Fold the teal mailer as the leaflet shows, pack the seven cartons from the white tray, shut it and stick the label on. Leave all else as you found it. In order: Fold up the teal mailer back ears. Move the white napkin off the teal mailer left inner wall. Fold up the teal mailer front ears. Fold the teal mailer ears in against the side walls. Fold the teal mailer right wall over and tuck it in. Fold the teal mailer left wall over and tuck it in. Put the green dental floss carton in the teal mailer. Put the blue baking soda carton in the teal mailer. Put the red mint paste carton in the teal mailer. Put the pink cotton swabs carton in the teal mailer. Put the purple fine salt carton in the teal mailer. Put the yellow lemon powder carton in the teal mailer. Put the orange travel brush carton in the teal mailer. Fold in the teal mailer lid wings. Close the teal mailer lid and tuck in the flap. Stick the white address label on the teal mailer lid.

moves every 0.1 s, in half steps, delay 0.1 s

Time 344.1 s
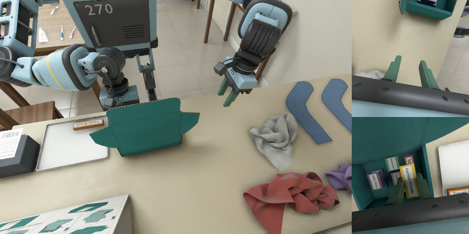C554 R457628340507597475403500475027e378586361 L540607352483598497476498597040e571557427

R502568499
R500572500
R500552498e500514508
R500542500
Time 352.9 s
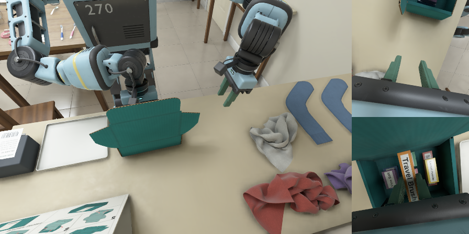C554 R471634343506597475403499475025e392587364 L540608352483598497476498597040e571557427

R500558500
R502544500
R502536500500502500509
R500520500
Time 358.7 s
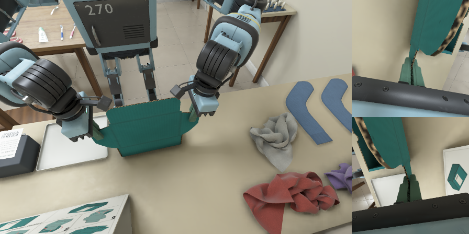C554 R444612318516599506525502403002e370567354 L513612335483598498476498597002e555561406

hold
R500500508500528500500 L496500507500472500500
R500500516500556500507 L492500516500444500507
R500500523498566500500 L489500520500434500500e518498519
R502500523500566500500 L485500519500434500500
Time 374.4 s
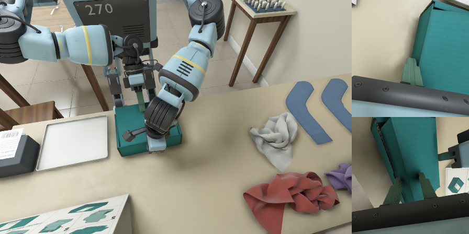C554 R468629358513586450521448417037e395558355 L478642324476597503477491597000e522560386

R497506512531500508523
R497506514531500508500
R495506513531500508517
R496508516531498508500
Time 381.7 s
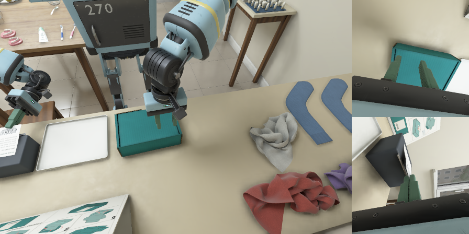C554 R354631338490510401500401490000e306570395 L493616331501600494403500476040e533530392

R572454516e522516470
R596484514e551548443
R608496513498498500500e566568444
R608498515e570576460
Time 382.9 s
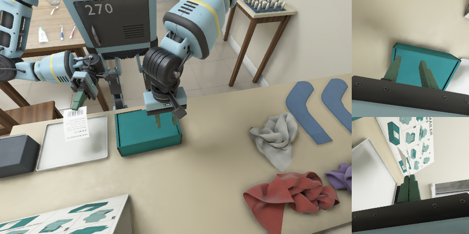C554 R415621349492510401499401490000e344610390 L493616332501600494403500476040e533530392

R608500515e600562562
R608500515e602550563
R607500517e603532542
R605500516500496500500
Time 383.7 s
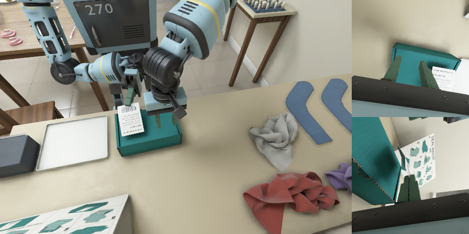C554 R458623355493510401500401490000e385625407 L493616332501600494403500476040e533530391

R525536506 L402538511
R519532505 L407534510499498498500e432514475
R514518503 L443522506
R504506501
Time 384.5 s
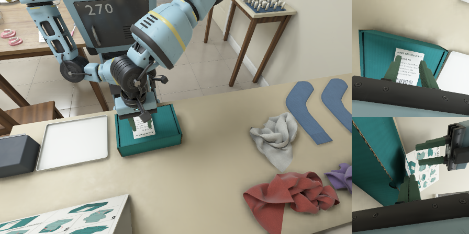C554 R465631356494510401500401490000e392625410 L472624334503600493403501474040e519534385

L500538500
L500544502
L500538500
L500532500
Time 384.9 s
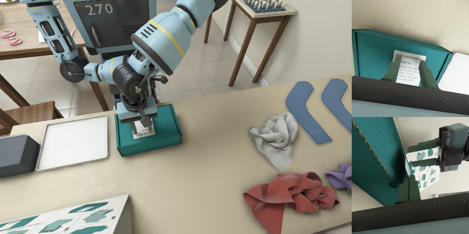C554 R465631356494511401500401489000e392625410 L472631334503600494403501474040e518539385

L500526500
L500516500
hold
hold
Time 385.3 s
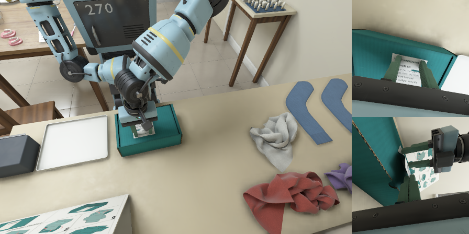C554 R465631356494511401500401489000e392625410 L472634334503600493403501474040e517541384

R501498502498500500512
R499496504
R494492523
R485494544500500498528 L500514500500502500500
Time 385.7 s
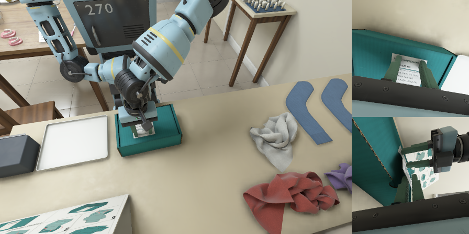C554 R465631357494510401500400490012e392625410 L472634334502600493403500474040e518542384

R471490567e471520550
R449490562e452522560
R426488525
R409488485
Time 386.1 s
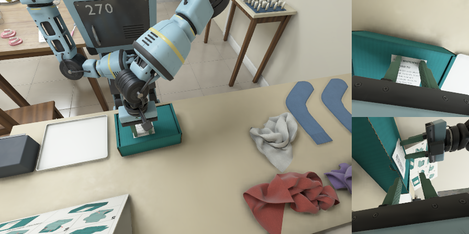C554 R459629369495511401499401489040e385628419 L472634334501600494403500475040e518542384

R401490467
R402490465e402488479
R402488465e403480478
R409488469e410476481
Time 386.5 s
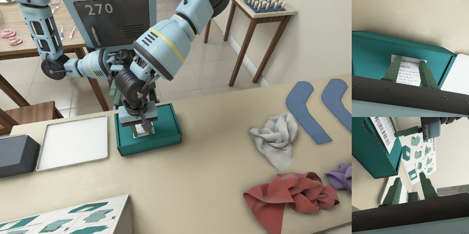C554 R438626365495511401499401489040e365628417 L472634334501600494403500475040e518542384

R443494481
R480498491
hold
hold
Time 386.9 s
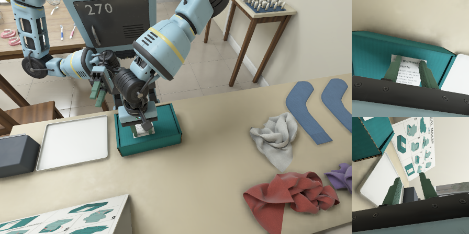C554 R425624361495510401499401490040e352624415 L472634334501600494403500475040e518542384

hold
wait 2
R501502496
hold
hold
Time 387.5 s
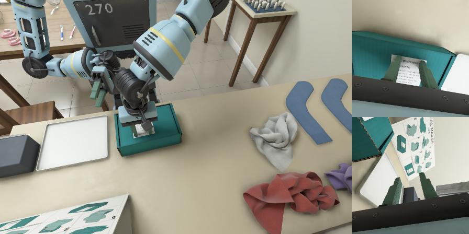C554 R425624360494510401499401490040e352624414 L472634334501600494403500475040e518542384

hold
L502496499
L501480504
L494476533
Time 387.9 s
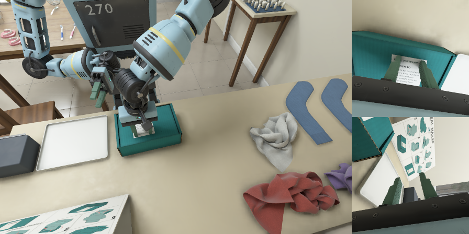C554 R425625360494510401499401490040e352624414 L472634334502600494403500475040e518542384

L485488560
L487508550
L494522523
R500502500 L498528508
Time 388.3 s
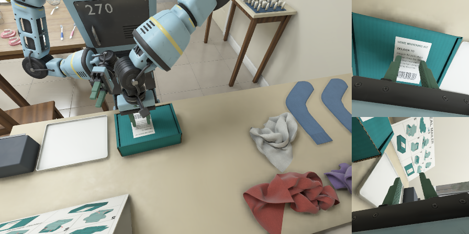C554 R425624360494510401499401490040e352624414 L470632343502600493403500475040e521537385

L500526502
L500516502
hold
hold
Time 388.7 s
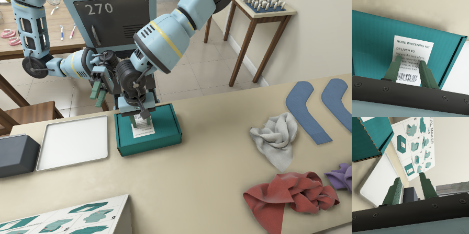C554 R425624361494510401499401490040e352624415 L470635344502600493403500475040e520539385

hold
L500498502
L499480506
L492474531e503466505
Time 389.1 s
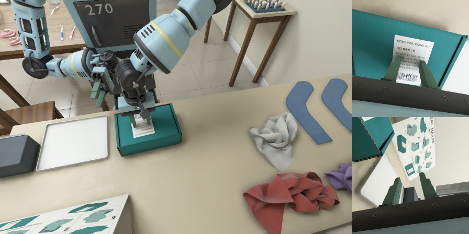C554 R425625360494510401499401490040e352624415 L469634344502600494403500475040e521539385

L485484558e502462507
L489506551
L494522525
L498532510
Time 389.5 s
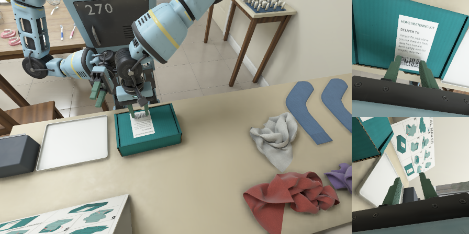C554 R425624360494510401499401490040e352624414 L467632353502600493403500475040e521533386

L500526502e503526497
L500516500
hold
hold
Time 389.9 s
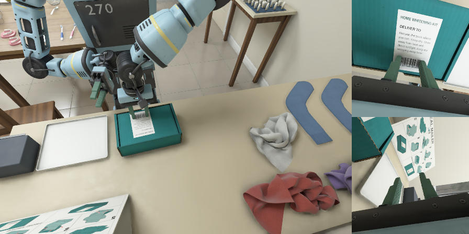C554 R425624361494510401499401490040e352624414 L467635354502600493403500475040e522537386

L504474501
L512436501500498498520
L538422503
L569442511500500500500e563454536
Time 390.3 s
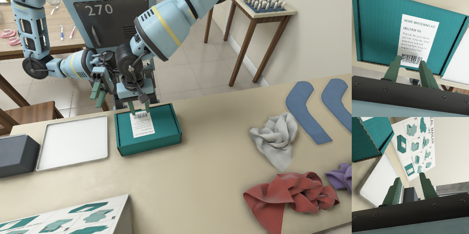C554 R425624360494510401499401490040e352625414 L469627354502600493403500474040e524533387

L589462514e574464543
L596472514e577474548
L597478516e585494554
L597474516e590510562
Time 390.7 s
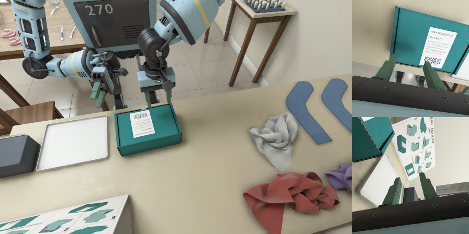C554 R425625360494510401499401490040e352625415 L488618357502600493403500474060e539525396

L597478516e577504563
L597478514e572510566
L596476514e569518569
L589480516
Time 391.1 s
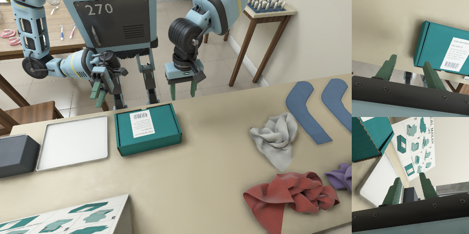C554 R425625360494510401499401490040e352624414 L509613360502600493403500474060e557526410

L556486508
L520498503
hold
hold
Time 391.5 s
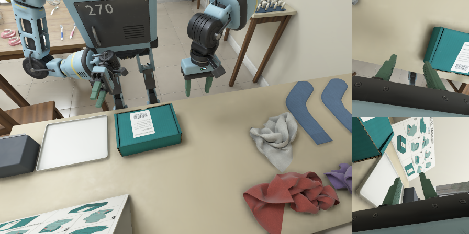C554 R425625360494510401499401490040e352624414 L519611362502600493403500475060e565528419

hold
hold
hold
hold
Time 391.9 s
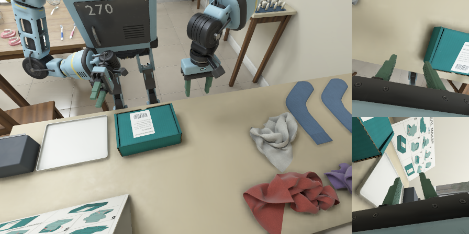C554 R425625360494510401499401490040e352625414 L519611362502600493403500474060e565528419

hold
hold
hold
hold
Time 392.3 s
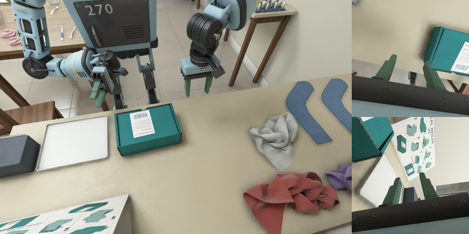C554 R425625360494510401499401490040e352625414 L519611362502600493403500474060e565528419

hold
hold
hold
hold
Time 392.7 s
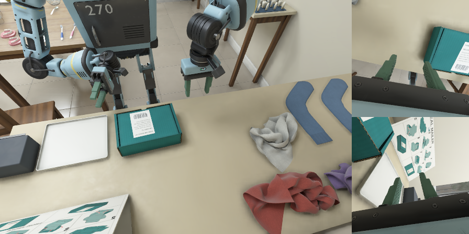C554 R425625360494510401499401490040e352625414 L519611362502600493403500474060e565528419

done
